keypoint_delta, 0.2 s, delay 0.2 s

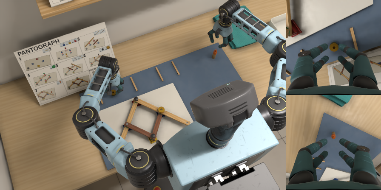R 351 1265 904, 0 100 -1, 73 -1 -69, 28, tips 19 -22 131, 19 23 131, -19 23 131, -19 -23 131. L -157 1358 695, 0 100 0, -100 0 2, 24, tips 19 20 131, 19 -21 131, -19 -20 131, -19 20 132. Base. Camera 2242, -1 90 44, 100 1 0

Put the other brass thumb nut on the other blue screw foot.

R500500500497500503503500497t500500500i500500500m500500500r500500500 L498519498505499500496499500t500500500i500500500m500500500r500500500 B500500500
